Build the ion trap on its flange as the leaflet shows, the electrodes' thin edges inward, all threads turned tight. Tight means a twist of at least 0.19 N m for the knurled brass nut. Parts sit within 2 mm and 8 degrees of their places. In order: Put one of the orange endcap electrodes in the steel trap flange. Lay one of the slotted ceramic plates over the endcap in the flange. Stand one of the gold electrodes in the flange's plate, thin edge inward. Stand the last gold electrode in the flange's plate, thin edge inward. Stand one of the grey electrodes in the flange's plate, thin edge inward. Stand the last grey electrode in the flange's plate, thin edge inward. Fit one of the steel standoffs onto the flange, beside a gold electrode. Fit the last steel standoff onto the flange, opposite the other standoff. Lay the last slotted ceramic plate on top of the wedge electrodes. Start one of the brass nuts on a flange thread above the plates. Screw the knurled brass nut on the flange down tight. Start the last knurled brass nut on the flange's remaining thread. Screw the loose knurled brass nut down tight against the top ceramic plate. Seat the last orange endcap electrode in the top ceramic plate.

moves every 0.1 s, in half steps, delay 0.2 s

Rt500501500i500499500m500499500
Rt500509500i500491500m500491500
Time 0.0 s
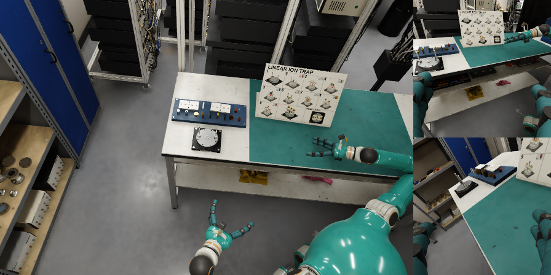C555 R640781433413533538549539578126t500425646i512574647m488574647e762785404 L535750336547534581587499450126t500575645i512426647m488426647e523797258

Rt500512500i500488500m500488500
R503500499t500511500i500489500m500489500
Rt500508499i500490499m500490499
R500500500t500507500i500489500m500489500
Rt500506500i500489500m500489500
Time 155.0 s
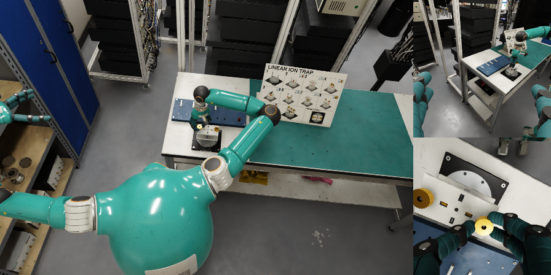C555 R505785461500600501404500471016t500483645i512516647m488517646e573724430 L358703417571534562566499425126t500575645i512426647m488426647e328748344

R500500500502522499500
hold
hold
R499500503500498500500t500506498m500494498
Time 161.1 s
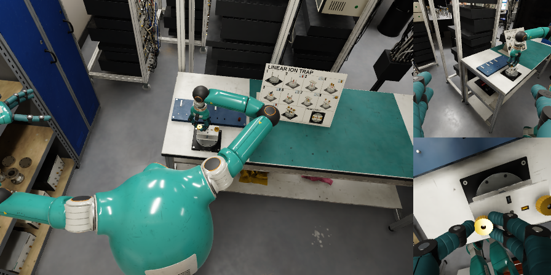C555 R504786461500600501590501456016t500483645i512516647m488516646e573725431 L358703416571534562566499425126t500575645i512426647m488426647e328748344

R504498503500610500500e501492497
R503498501500610500500
R503500501502610499500
R503500501500610500500
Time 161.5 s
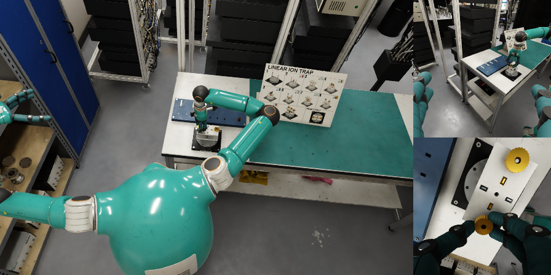C555 R505786461500600501528501404016t500483645i512516647m488516646e573725431 L358703416571534562566499425126t500575645i512426647m488426647e328748344

R503498501500610500500t500506498m500495498
R502500499500610500500t500505499i500494498m500496499
R502498499502610499500e501490497
R502498499503610501500t500505498
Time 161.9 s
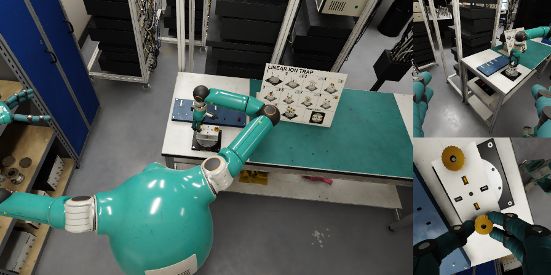C555 R505786461500600500449500414016t500483645i512516647m488516646e573724431 L358703417571534562566499425126t500575645i512426647m488426647e328748344

R502500499501610502500
R502500499500602500500
R500498500500564500500
hold
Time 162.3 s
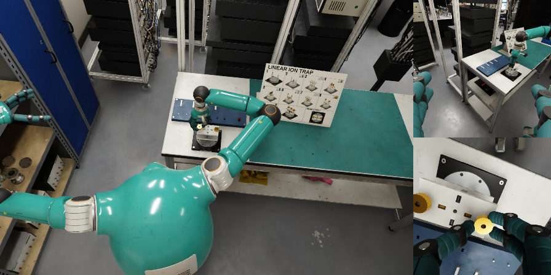C555 R505786461500600501402500480016t500483645i512516647m488516647e573723430 L358703417571534562566499425126t500575645i512426647m488426647e328748344

hold
R500500500500500500500
hold
Rt500504499i500496499m500497499
Rt500501500i500499500m500499500
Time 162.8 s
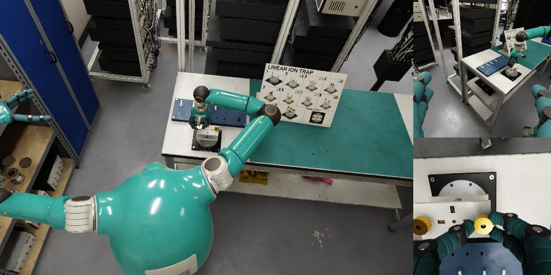C555 R505786461500600501400500508016t500483645i512516647m488516647e573723430 L358703417571534562566499425126t500575645i512426647m488426647e328748344

R500500500500490500500t500499500i500501500m500501500
R500500500500452500500t500498500i500502500m500502500
R500500500500414500500t500497500i500503500m500504500
R501500502499394498500m500503500e498496501
R499500503499390498500
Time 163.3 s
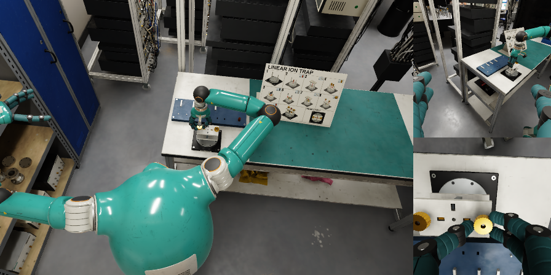C555 R505786461500600501400500493019t500481646i512518647m488517647e573723430 L358703417571534562566499425126t500575645i512426647m488426647e328748344

R498500501500392500500i500502500m500501500
R498502501500390500500m500501500
R500500500499390498500
R500500500499390498500
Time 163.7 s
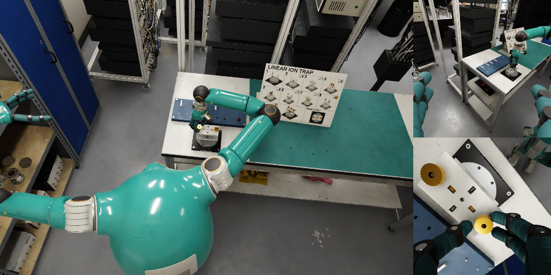C555 R505786461500600501436501423024t500479646i512520647m488520647e573724430 L358703417571534562566499425126t500575645i512426647m488426647e328748344

R498500501500392500500
R497500499500390500500i500499499
R497500499500390500500e498496501
R499500498500390500500
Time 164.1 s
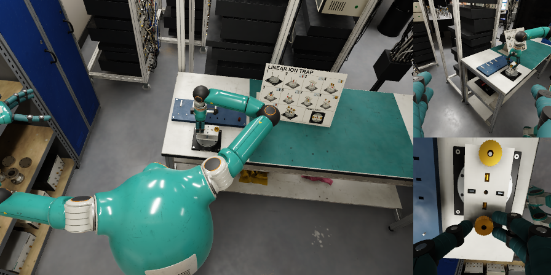C555 R505786461500600501513501401025t500479646i512521647m488520647e573725431 L358703417571534562566499425126t500575645i512426647m488426647e328748344

R500498500500390500500
R500500500499390498500
R499500498499392498500
R499500498500390500500
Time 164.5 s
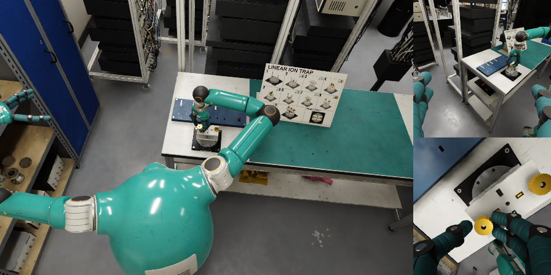C555 R505786461500600501582501443024t500479646i512520646m488520647e573725431 L358703417571534562566498425126t500575645i512426647m488426647e328748344

R499500498500390500500
R501500497500390500500e500498500
R501500497499390498500
R502500499499390498500
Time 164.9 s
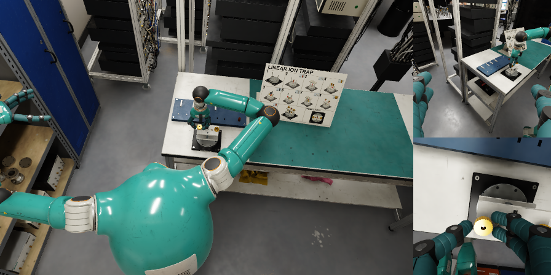C555 R504786461500600501598500521024t500479646i512520646m488520647e573726431 L358703417571534562566499425126t500575645i512426647m488426647e328748344

R501498502500392500500
R502500499498390501500
R502500499498390501500e501498497
R502500499500390500500
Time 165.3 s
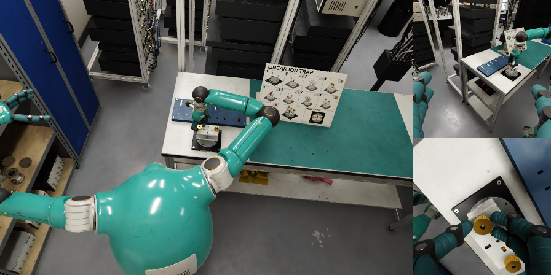C555 R505786461500600501551499586024t500479646i512520646m488520647e573727431 L358703417571534562566499425126t500575645i512426647m488426647e328748344

R501500502500390500500
R502502499499390498500
R501500502500390500500
R501500502500398500500e500498500
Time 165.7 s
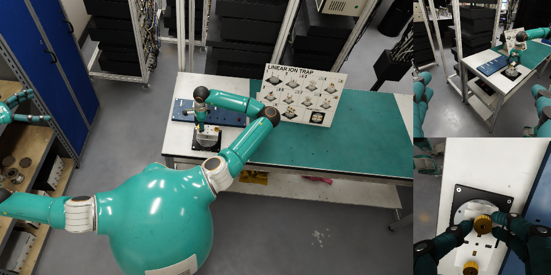C555 R505786460500600501471499596024t500479646i512520646m488520647e573727430 L358703417571534562566499425126t500575645i512426647m488426647e328748344

R500500500500436500500
hold
hold
hold
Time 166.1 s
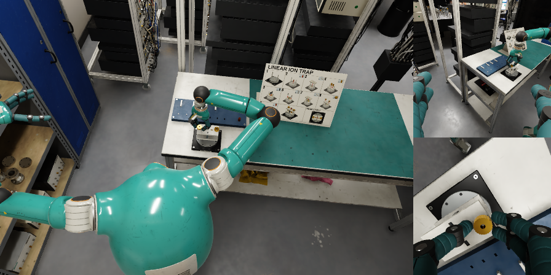C555 R505786461500600501417499556024t500479646i512520646m488520647e574727430 L358703417571534562566498425126t500575645i512426647m488426647e328748344

Rt500505500i500496500m500495500
Rm500494500
R500500500500502500500t500505500i500496500
R500500500500510500500t500502499i500499500m500499499
R500500500500548500500t500505498i500498499m500497498
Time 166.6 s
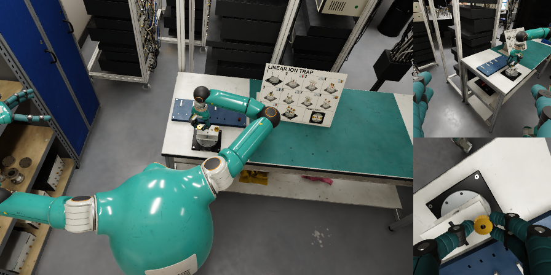C555 R505786461500600501417499555018t500481646i512517646m488517647e574727430 L358703417571534562566499425126t500575645i512426647m488426647e328748344

R500500500500588500500t500508496i500496498m500495497
R497500499500606500500t500509497i500495498m500494498
R497500499500608500500t500509497i500494498
R498500501500610500500e498492501
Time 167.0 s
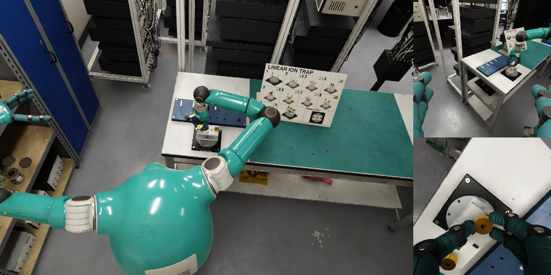C555 R505786460500600501449499586016t500483645i512517646m488516646e574727430 L358703417571534562566499425126t500575645i512426647m488426647e328748344

R498500501500610500500
R496498502502610499500
R496498502503610501500
R499500503501610502500
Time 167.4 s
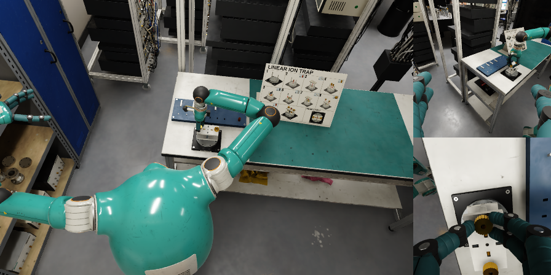C555 R505786460500600500528500596016t500483645i512516646m488516646e573726431 L358703417571534562566499425126t500575645i512426647m488426647e328748344

R499500503501610502500
R499500503500610500500
R500500504500610500500e496494502
R500498504500610500500
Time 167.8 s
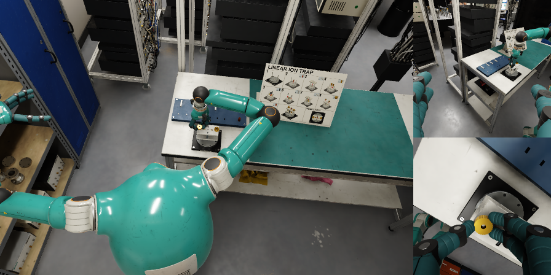C555 R504786460500600501590500544016t500483645i512516646m488516646e573726431 L358703416571534562566499425126t500575645i512426647m488426647e328748344

R500498504502610499500
R502500504502610499500
R502500504500610500500
R502500504500610500500e501492497
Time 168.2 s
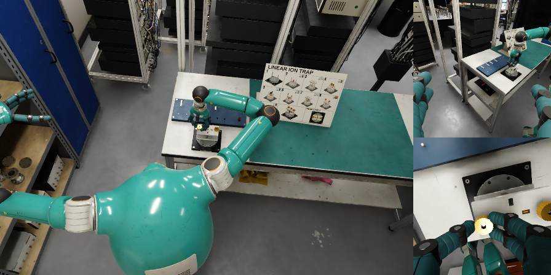C555 R504786461500600501593500464016t500483645i512516646m488516646e573726431 L358703416571534562566499425126t500575645i512426647m488426647e328748344

R504500503500610500500
R504498503502610499500
R503500501500610500500
R503498501500610500500
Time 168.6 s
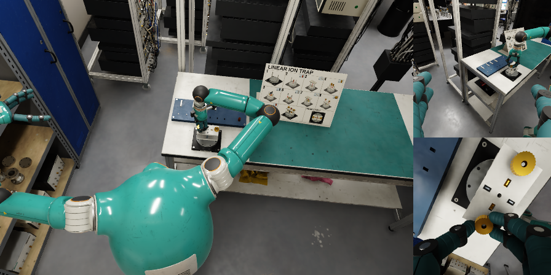C555 R504786461500600501537501407016t500483645i512517646m488516646e573725431 L358703416571534562566499425126t500575645i512426647m488426647e328747344

R503500501500610500500
R502500499502610499500e502494499
R502498499502608499500
R502498499500608500500
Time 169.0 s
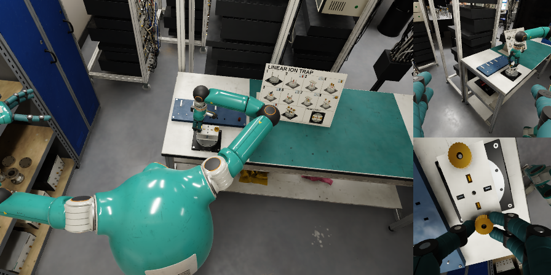C555 R505786461500600501456501410016t500484645i512517646m488516646e573725431 L358703417571534562566499425126t500575645i512426647m488426647e328748344

R501498497501610502500
R501500497501610502500
R501498497500602500500e499490498
R499498498500564500500
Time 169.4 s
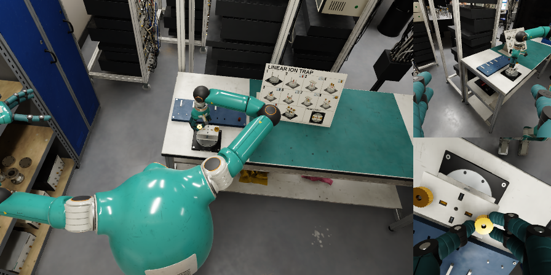C555 R505786461500600501405500470016t500483645i512517646m488516646e573724430 L358703417571534562566499425126t500575645i512426647m488426647e328748344

R500500500500524500500
R500500500
hold
Rt500506498i500495499m500496499
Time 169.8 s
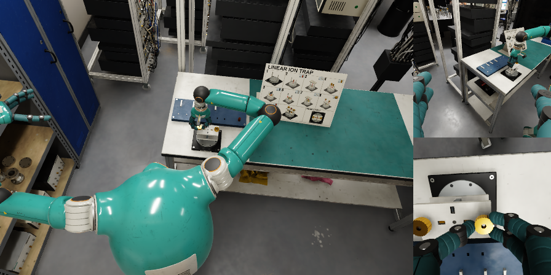C555 R505786461500600501400500509016t500483645i512517646m488516646e573723430 L358703417571534562566499425126t500575645i512426647m488426647e328748344

R500498500500498500500t500502499i500498499m500499499
R500498500500490500500t500499500i500501500m500501500
R500500500500452500500t500498500i500502500m500502500
R498500501500412500500t500497500i500503500m500503500
R498500501500394500500
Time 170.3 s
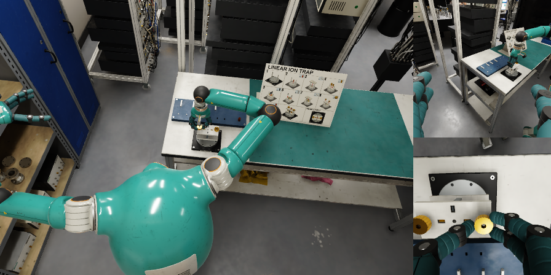C555 R505786461500600501400500502018t500482646i512518646m488517646e573723430 L358703417571534562566499425126t500575645i512426647m488426647e328748344

R498500501499392498500
R500500500499392498500t500499500
R499500503500390500500t500499500m500501500e500498500
R499500503500390500500
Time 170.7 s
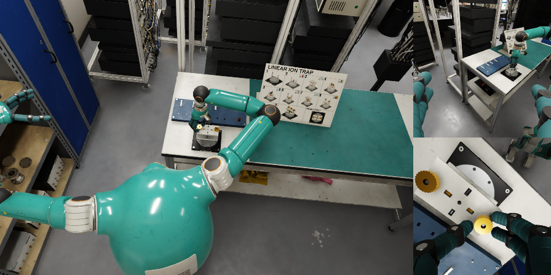C555 R505786461500600501428501431023t500479646i512520646m488520646e573724430 L358703417571534562566499425126t500575645i512426647m488426647e328748344

R500500500500390500500
R499500498500390500500
R497500499500390500500
R497500499499390498500
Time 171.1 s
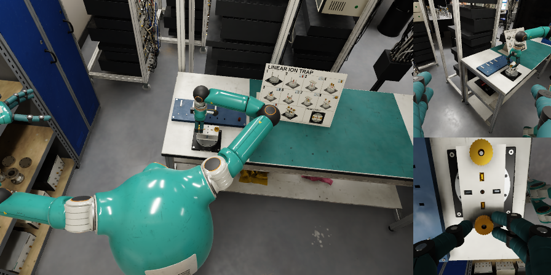C555 R505786461500600501502501400024t500479646i512520646m488520646e573724431 L358703417571534562566499425126t500575645i512426647m488426647e328748344

R500500500499390498500e498498501
R500500500500390500500
R499498498500390500500
R499500498500392500500
